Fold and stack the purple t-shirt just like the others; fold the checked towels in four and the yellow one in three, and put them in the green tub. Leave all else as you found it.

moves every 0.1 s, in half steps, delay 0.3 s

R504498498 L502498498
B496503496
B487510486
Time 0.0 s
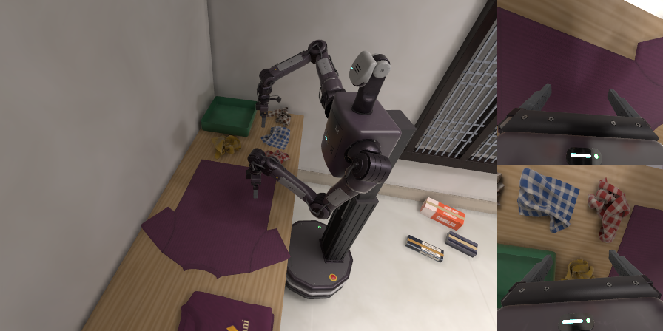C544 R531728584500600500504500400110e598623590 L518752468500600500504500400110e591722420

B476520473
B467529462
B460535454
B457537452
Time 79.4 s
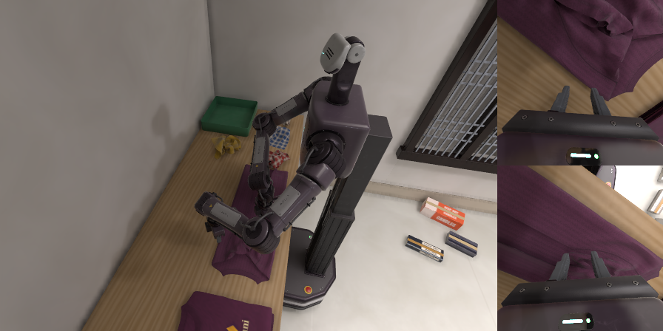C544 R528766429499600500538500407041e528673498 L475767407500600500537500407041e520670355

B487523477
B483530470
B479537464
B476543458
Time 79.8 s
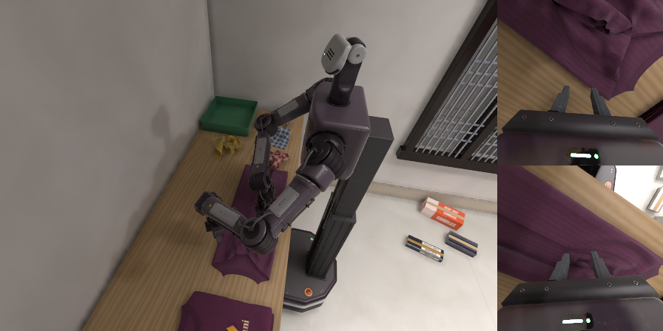C544 R529766426500600500534500406041e533673494 L475767406500600500533500406041e518670351

B474548453
R500500500 B473551449
B472553447
B471555445
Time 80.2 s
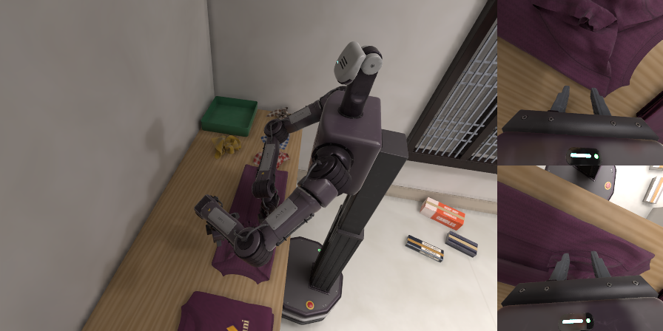C544 R533766413499600500522500402041e545673482 L476767401500600500521500402041e512670342

B470556444
B471556445
B472554448
B473550451
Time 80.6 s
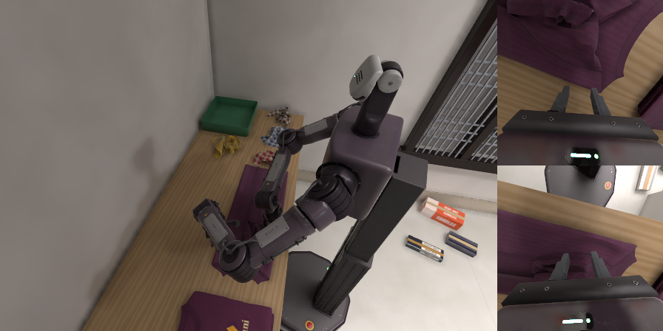C544 R534767398500600500505500400041e558673463 L476767396500600500504500400041e501670331

B475545454
B478540459
B481535465
B484528472
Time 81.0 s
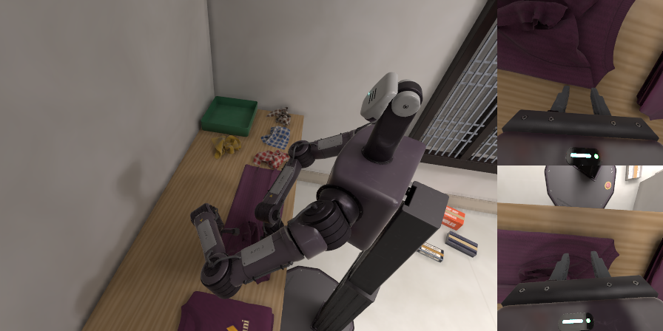C544 R533767384500600501489501401041e566673445 L476767390500600500489500401041e490670323

B488521479
B493513487
B497505494
hold
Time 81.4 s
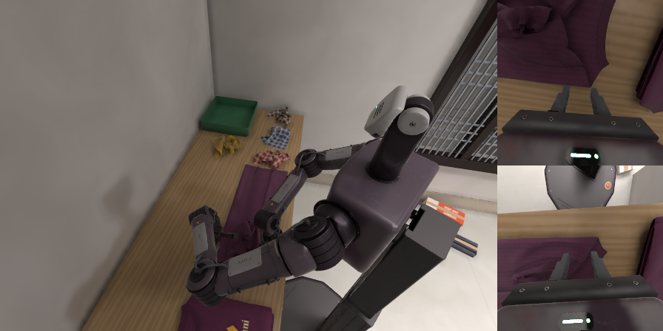C544 R531767376500600501480501402041e570673434 L475767387500600500480500402041e483670319

hold
hold
hold
hold
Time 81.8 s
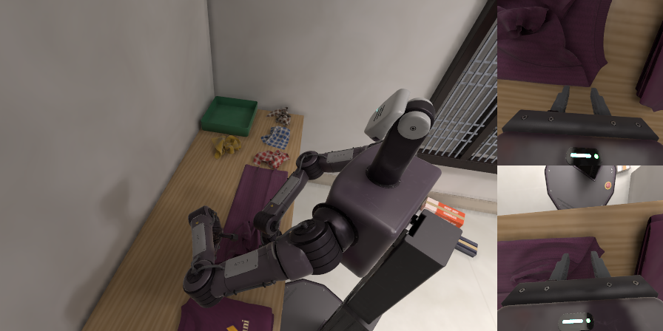C544 R531767376500600500479500402041e571673433 L475767388500600500479500402041e482670319

hold
hold
hold
hold
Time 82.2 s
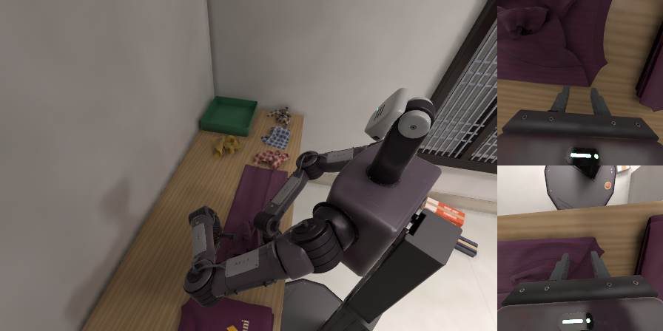C544 R531767375500600501479500402041e571673432 L475767387500600500479500402041e482670319

hold
R504498502 L505498504 B499501501
R506498510 L507498512 B498504502
R509498518500502500500 L508498521500502500500 B497507503
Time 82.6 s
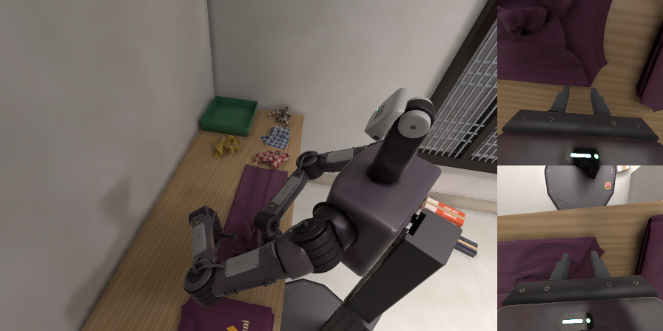C544 R531767375500600500479500402041e571673432 L475767387500600500479500402041e482670319

R509500523 L508498525 B495509504
R510500529500502500500 L510498529500502500500 B494510506
R513498530500502500500 L515498533 B493512507
R514498531500502500500 L514498536500502500500 B493512506
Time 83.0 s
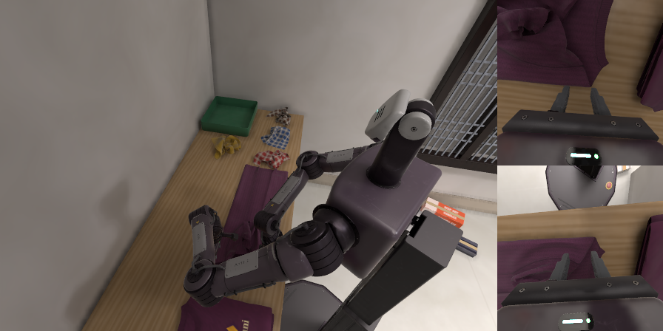C544 R531767376500600500479500402041e571673432 L475767388500600500479500402041e482671319

R513500530500502500500 L513498534501504502500 B494511505
R511500528500502500500 L512498532 B495510505
R509498525500502500500 L511498528 B495509505
R508498518 L509498520 B496507504
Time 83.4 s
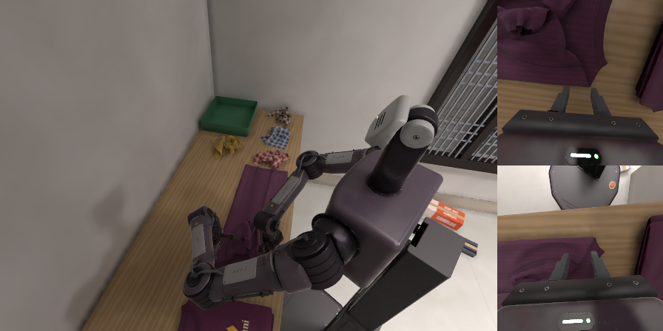C544 R531767375500600500479500402041e571672432 L475767387500600500478500402041e482673318

R507498508 L505498509
R504500503 L504498503500502500500
hold
hold
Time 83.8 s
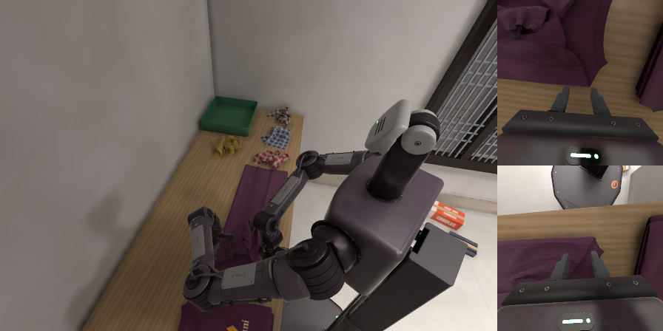C544 R531766375500600500480500402041e571672432 L475767387500600500479500402041e482674317

hold
hold
R503504498 L502504499
R503512498 L504510503
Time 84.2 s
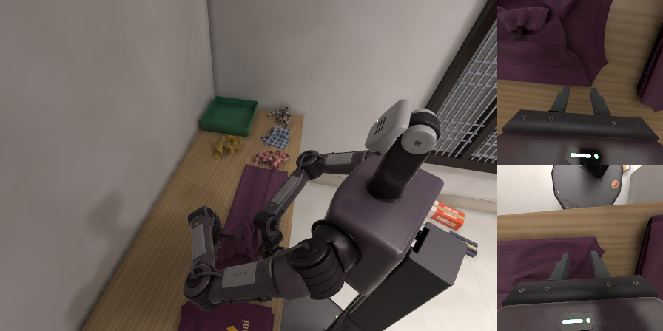C544 R531767375500600500480500402041e571672432 L475767388500600500478500402041e482673317

R503522498 L503520505
R503530498 L500530504
R503536498 L502536503500498500500
R503536496 L502536503
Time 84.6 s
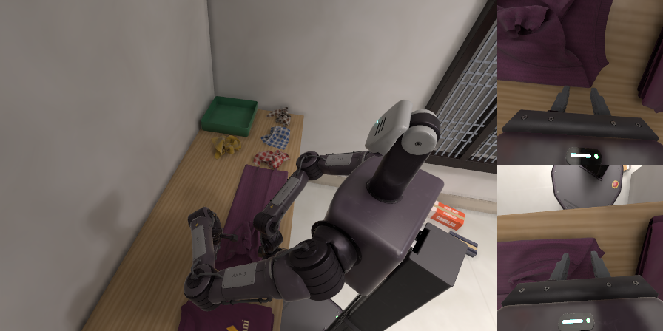C544 R531769375500600500480500402041e571673431 L475769388500600500478500402041e482674318

R503534496 L503534501
R503530498 L503528501
R503524501 L502522499
R503518501 L503518501
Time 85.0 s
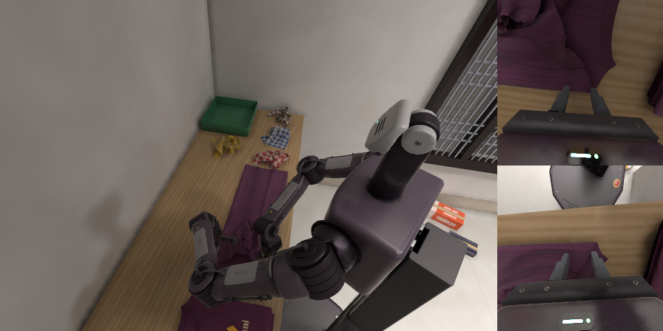C544 R531778374500600500480500402041e572677428 L475778389500600500479500402041e485677321

R503510501 L504510500
R503504501 L502504499
L502500499
R502500499
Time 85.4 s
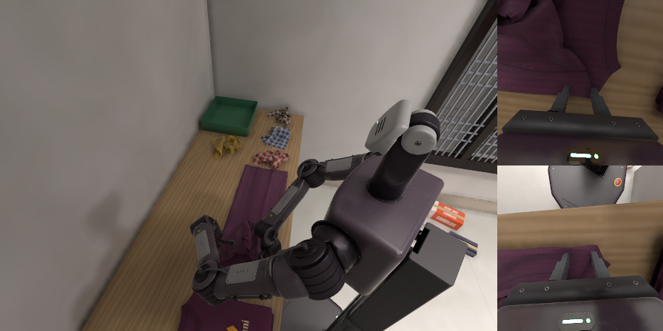C544 R531782374500600500480500402041e572678426 L475782389500600500479500402041e486679322

hold
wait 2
R503502501 L503500501
R503504501 L503502501
R503504501 L502502499
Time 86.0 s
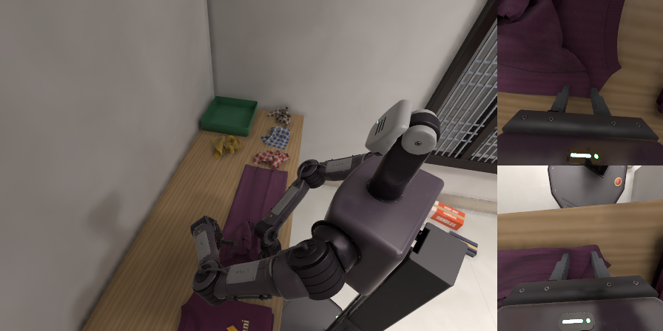C544 R531782374500600500480500402041e572679426 L475782388500600500479500402041e486679322

R503504501 L502502499
hold
R503504501500502500496 L503502498500500500497
hold
R502504499500500500500 L502502499
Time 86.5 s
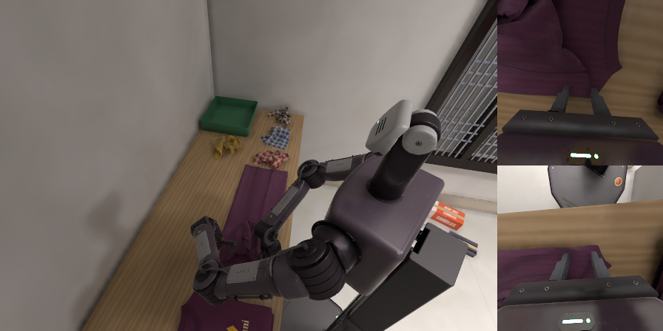C544 R531783374500600500480500402041e572679426 L474783389500600501479500402041e486679323

L502502499498500501497
hold
R503504501
R503504501500500500495 L503502496499500498497
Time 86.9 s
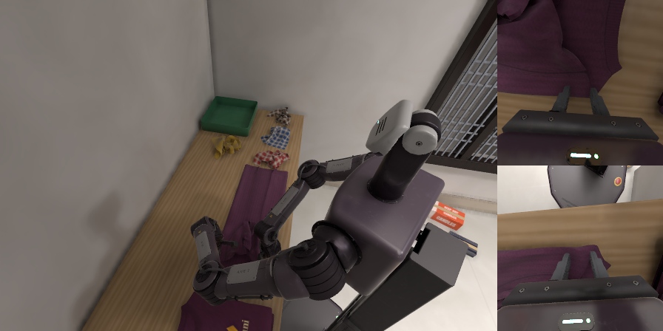C544 R531783374500600500479500402038e572679426 L474783389500600501479501402035e486679323

hold
R503504501500500500495 L503502496498500501495
hold
R504504500501500502494 L503504496500500500495
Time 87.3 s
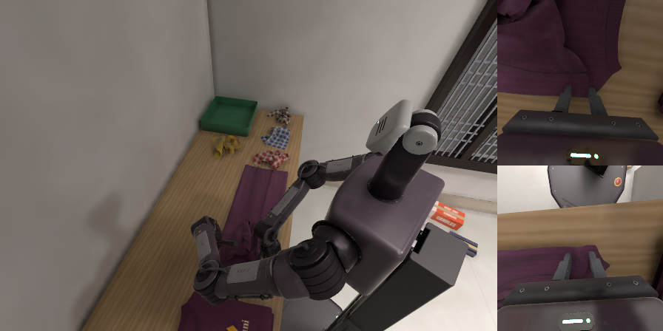C544 R531783374500600500479500402033e572679426 L474783389500600501479501402033e486679323

hold
R502504499500500500495 L503502496498500501494
hold
R502504499500502500494 L503504496499500498495
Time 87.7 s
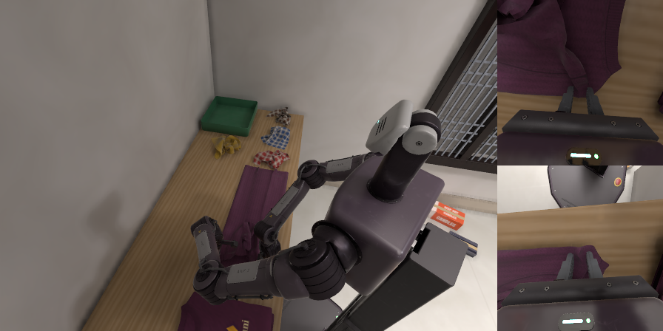C544 R531783374500600500480500402024e572679426 L474783389500600501479501402024e486679322

hold
R503504498500500500495 L503504496500500500494
hold
R503504498500500500496 L504504495498500501496
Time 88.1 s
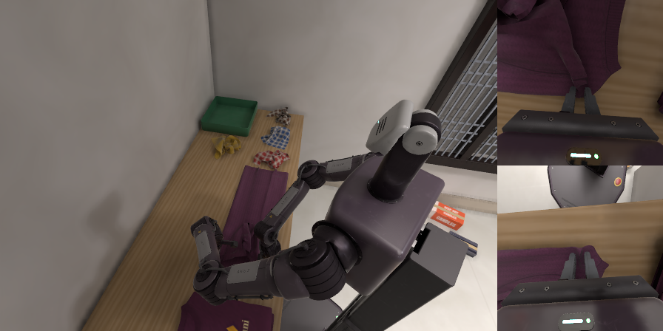C544 R531783374500600500479500402015e572679425 L474783388500600500479501402016e486679323

hold
hold
hold
hold
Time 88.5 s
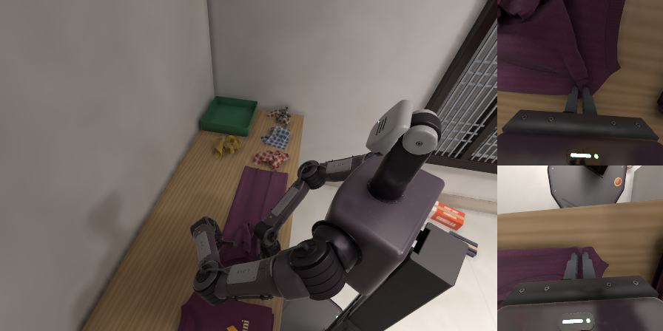C544 R531783374500600500479500402008e572679425 L474783388500600500479500402008e486679323

L503504496
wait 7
R502506499
hold
R503504498
L503506496
hold
L504504495
hold
hold
hold
hold
hold
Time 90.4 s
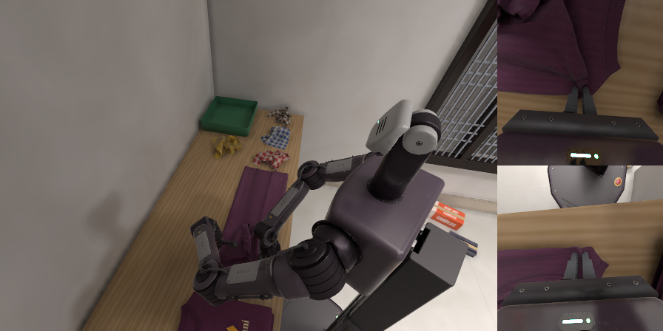C544 R531783374500600501479501402008e572679425 L474783388500600500479500402008e486679322

hold
L503506496
hold
hold
L503504496
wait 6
R502506499
hold
hold
R503504498
hold
hold
hold
L504502495
hold
L503504496
hold
L503504496
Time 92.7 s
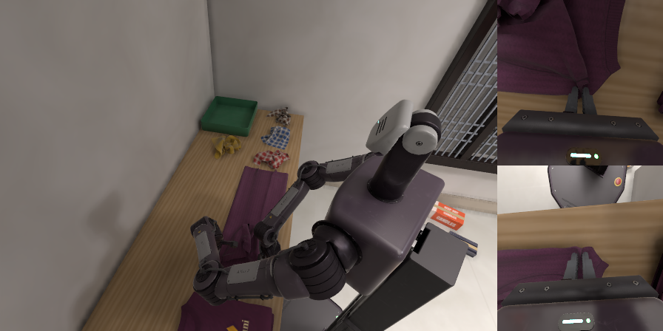C544 R531783374500600501479501402008e572679425 L474783388500600500479500402008e486679322

hold
R502506499
L503506496
hold
R503504498
hold
L503504496
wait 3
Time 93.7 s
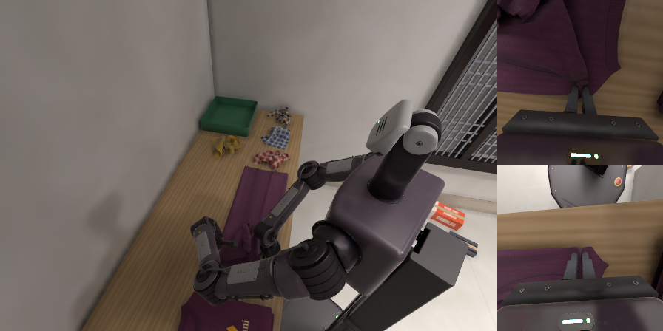C544 R531783374500600501479501402008e572679425 L474783388500600500479500402008e486679322

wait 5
R502500499 L503500496
R502498499 L503496496
R503498498
R503496498 L503496498
L503496498500500500495
R503496496 L503496496
R501494493498500501495 L500494491
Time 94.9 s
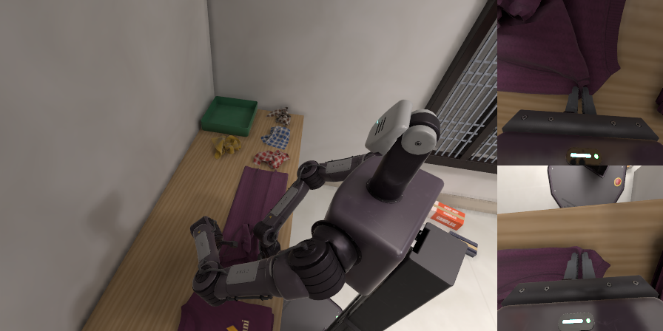C544 R531783373500600500479500402007e572679425 L474783388500600500479500402007e486679322

R499492487 L499490487
R500490484 L500490484
R498490480 L499490482
R499492482 L499490482
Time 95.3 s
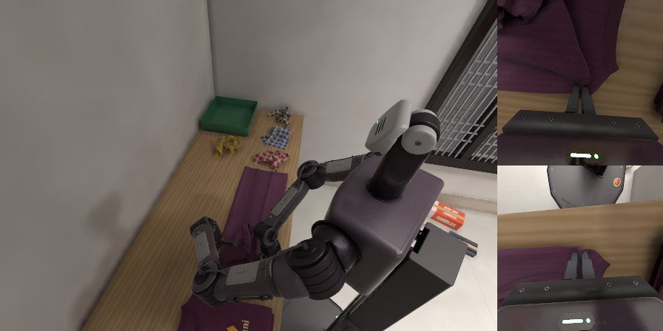C544 R531782372500600500479500402006e572679425 L474782387500600500479500402004e486679320

R500492488 L499492487
R502494495 L501494493
hold
hold
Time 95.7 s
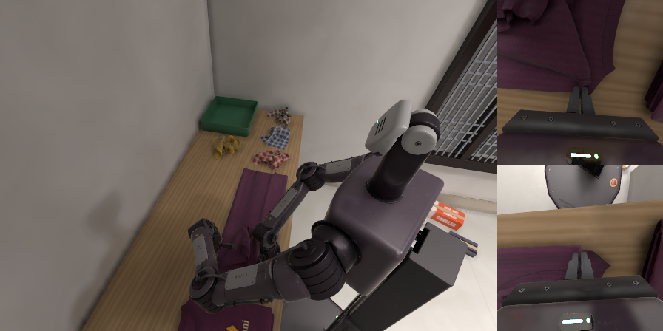C544 R530780368500600500479500402004e570679423 L473780383500600500479500402004e485678316

hold
R504496503 L502494503
R505490509501498502500 L505490509501502502500
R507480517 L507480517504502503500
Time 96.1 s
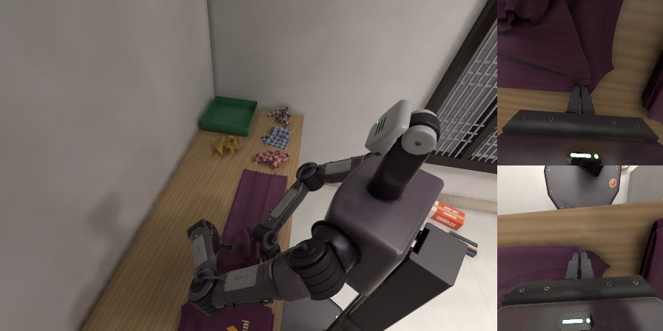C544 R530779368500600500479500402004e570679423 L473779382500600500479500402004e484678316

R509472525502496503500 L509470525505502504500
R511464533502494503500 L509462534505504504500
R512458539502494503500 L511460537506506503500
R512456539500494504500e512470546 L512458539506504503500
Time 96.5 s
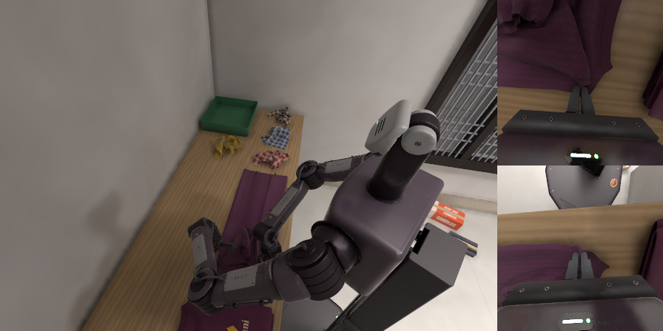C544 R531776371499600500480500402004e572677427 L474776385499600502478502402004e484677316

R512458539500494504500 L512458539506504503500
R512458539502494503500 L512456539506506503500
R512458539502494503500 L511456540507506505500
R513460541503496505500 L511458540507504505500
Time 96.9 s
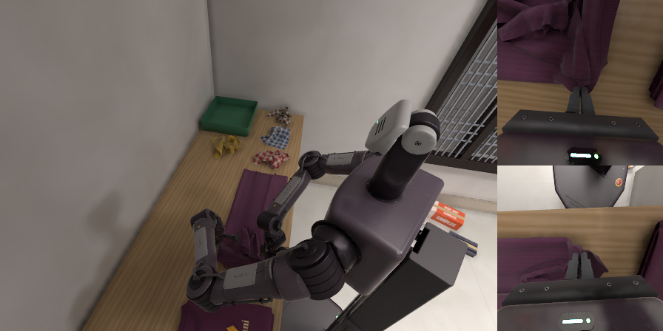C544 R533767379495600501485500401004e575671438 L476768393496600506475505403004e483675319

R513460541503496505500 L513458541506504503500
R513460541502494503500 L513458541506504503500
R513460541501494502500 L513460541505504504500
R513460541501496502500 L512460542505504504500e496484534
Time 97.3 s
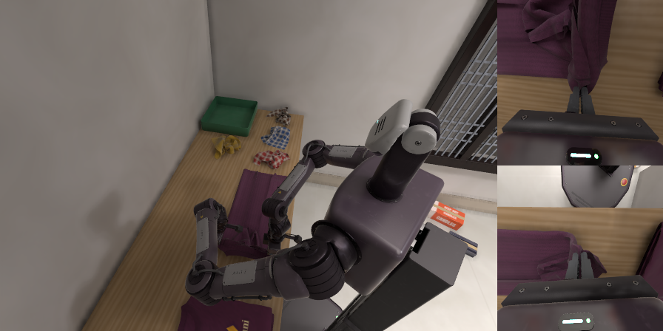C544 R535758388491600502489501401004e580666447 L478759402494599512471509405004e482674322

R512460542502496503500e527466536 L512458542505504504500
R513460541502496503500e526458534 L511458540505504504500
R513460541502496503500e523446533 L513460541504504503500
R514460542502496503500e525446529 L513460541504504503500
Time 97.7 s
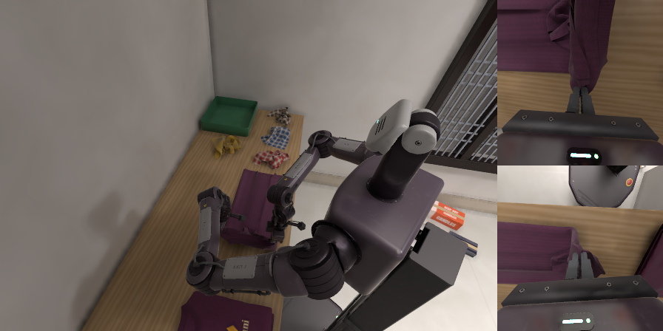C544 R537749397489599502493502400004e586659455 L480750412491598516468512406004e482671328

R513462541501496502500 L512460542506504503500
R513462541501494502500 L512460542506504503500
R512462542502494503500 L512460542505502504500
R511466537502496503500 L513466536505502504500
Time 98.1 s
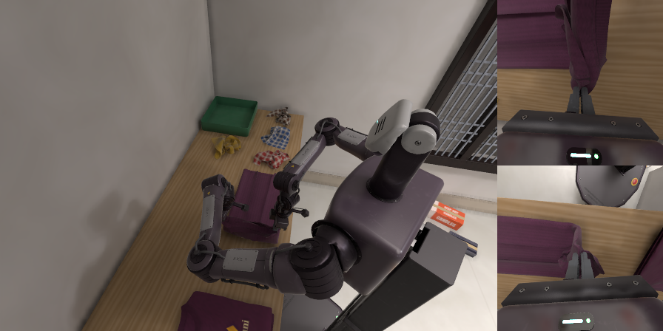C544 R540740407486599503496503400004e592649461 L482741421490598519465514408004e482668335

R510474531501498502500 L509472529504504503500
R506480519501498502500 L506480519
R503488510 L504486511
R502494503 L502494503501500502500
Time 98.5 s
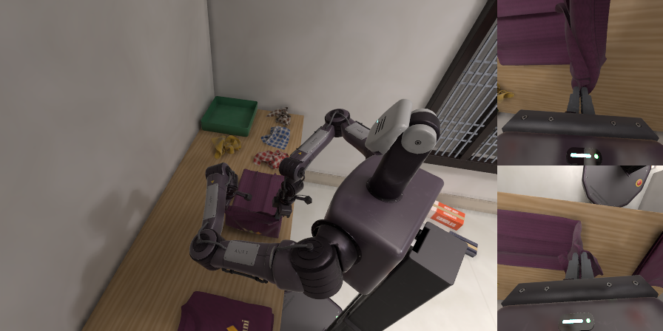C544 R542733416484599503499503400004e601644466 L485733430488597523462517409004e483666341

hold
hold
hold
hold
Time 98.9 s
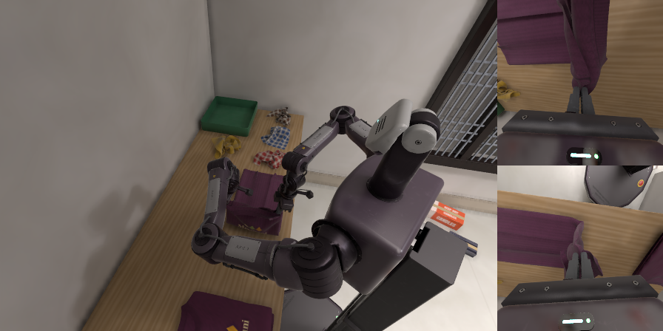C544 R542731418483599504500504400004e603643466 L485731433487596524461517409004e484665343

L501498497
R502500495 L500498496
hold
hold
hold
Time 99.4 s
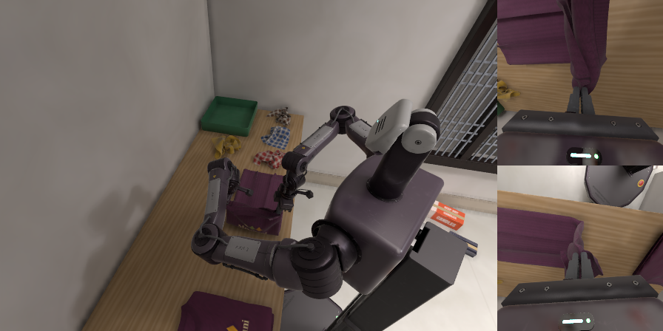C544 R542731418483598504500504400004e603643466 L485731432487596524461517409004e484665343

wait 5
L501498497
B501498500
B506489500
B514476500
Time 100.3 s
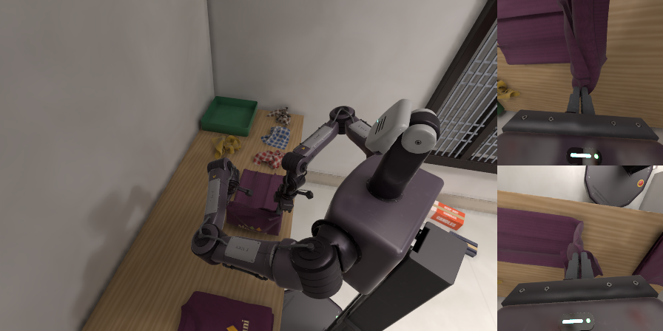C544 R542731418483599504500504400004e603643466 L485731432487596524461517409004e484665343

R504500507 B522464500
B526456500
B528454500
B526457500
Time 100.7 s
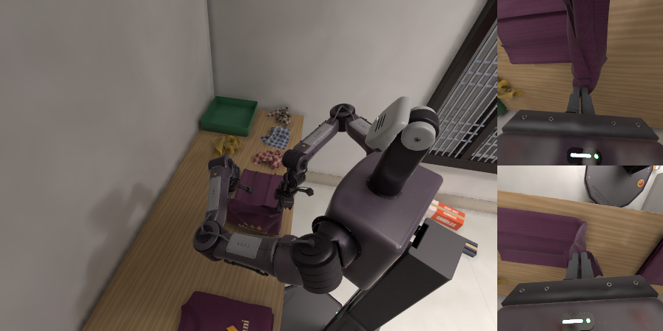C544 R544731427483599504500504400004e605643477 L487731441487596524462518409004e486665354

B521465501
B513477501
B505491500
hold
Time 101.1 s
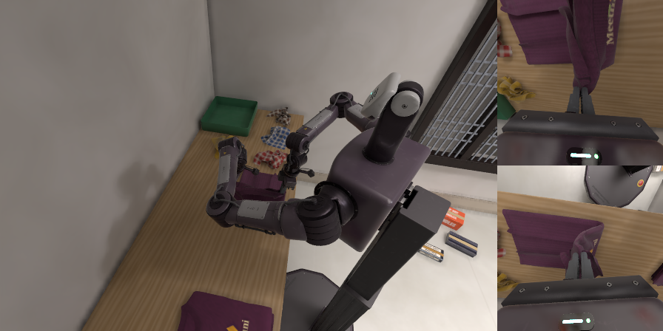C544 R550731452483599503500503400004e610643498 L493732466487596523461516409004e491665375

hold
hold
hold
hold
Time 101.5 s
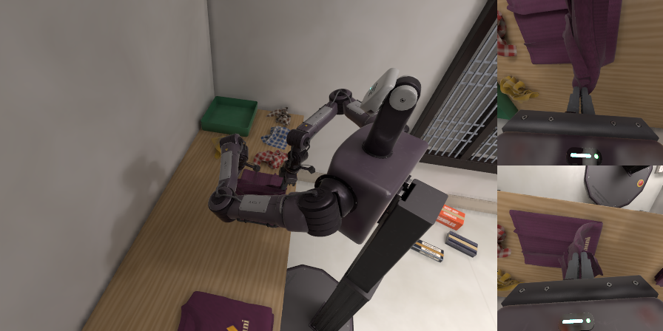C544 R550731451483598504500504400004e610643501 L493731465487596524462517409004e491665376

hold
L503498496
hold
hold
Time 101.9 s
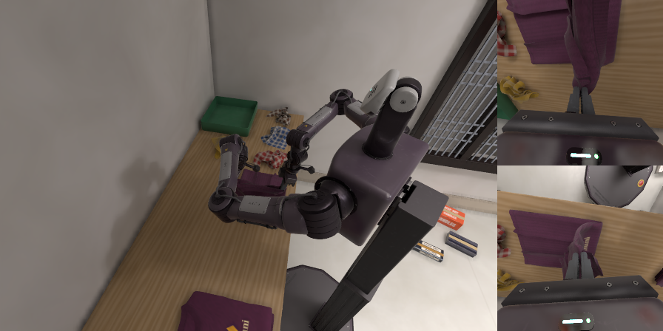C544 R550731453483599503500503400004e611643501 L493731467487596523461517409004e492665377

L501498497
hold
hold
hold
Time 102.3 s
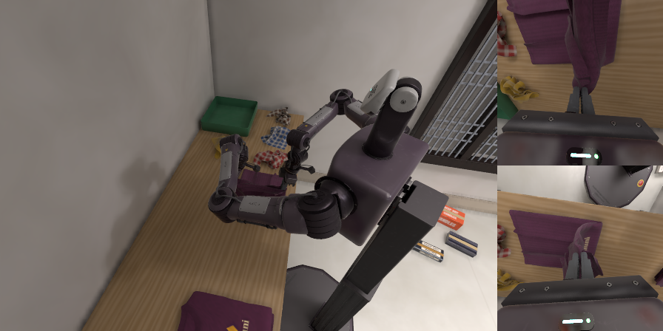C544 R550731452483599504500504400004e611643501 L493731466487596524462517409004e492665377

hold
R502498495 L502498495 B500499500
R501498493 L501498493 B501499499
R501498493 L500498491 B502498499
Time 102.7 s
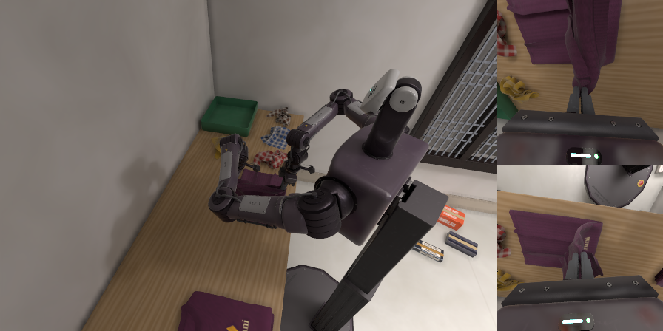C544 R550731452483599504500504400004e611643501 L493731467487596524462517409004e492665377

R500500491 L500498488 B503497499
R499500487 L499498487 B504495499
R500500484 L498498485 B504495499
R500498484 L499498482 B505494498
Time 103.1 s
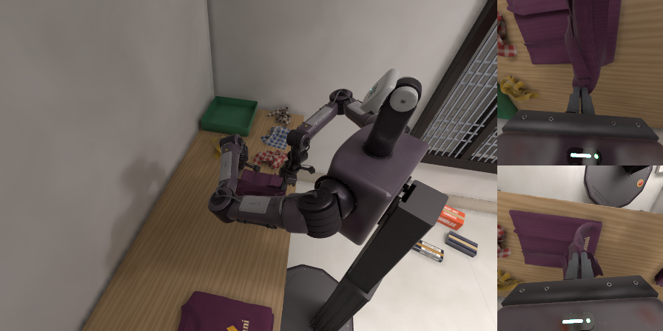C544 R550731452483598504499504400004e610643502 L493731466487596524461517409004e491665377

R500498479500498500500 L499498478500498500500 B506493498
R499498478 L498498476 B506493498
R499500478 L498500476 B506492498
R499498473 L499498473 B507491497
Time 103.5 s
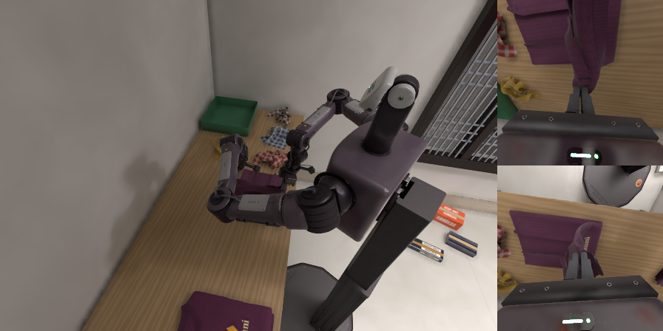C544 R550731452483599504499504400004e607644504 L493731467487596524461517409004e490666378

R499498473 L497498470 B508491497
R498500471500498500500 L497498470 B509491497
R496500470 L497500467500498500500 B509490497
R496498470500498500500 L496500465 B509489497
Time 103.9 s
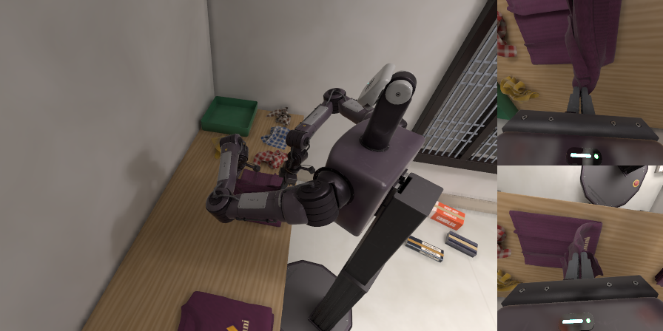C544 R551731452483598504499503400004e604645507 L493731467487596524461517409004e489666378

R497498467 L496498465 B509488497
R499498466 L498496464 B510488497
R499498466500498500500 L497498463500498500500 B510488497
R498498464 L497498463 B510488496
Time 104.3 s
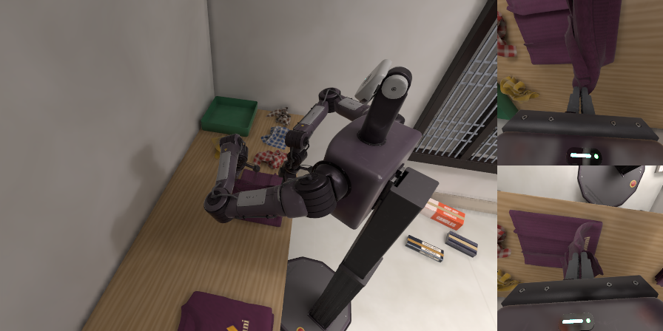C544 R550731452483599503499503400004e600646510 L493731467487596524461517409004e488667378

R496500463 L496498463 B511487496
R497500464 L496498463 B511487496
R497498467500498500500e469498476 L496500463500498500500 B511487497
R497498464 L496498463 B510487497
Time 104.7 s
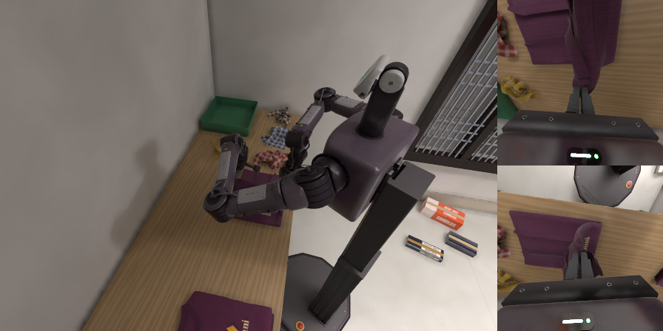C544 R551731452483599504499503400004e595648513 L493731467488596524461517410004e487667379

R499498463500498500500 L497498460 B510487496
R499498463 L497498460 B511488496
R498498466501498502500 L497498464500498500500 B511488497
R496500467 L495498465 B510488497
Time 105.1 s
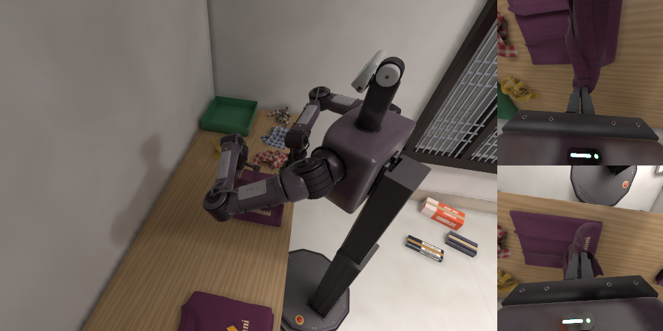C544 R551731452484599503499503400004e590648515 L494731467488596524461517410004e487665379

R497500469500498500500 L497498464 B510488496
R499498468 L499498465 B510488496
R501498468 L499498468501498502500 B509489497
R501498471 L498498471 B508490497
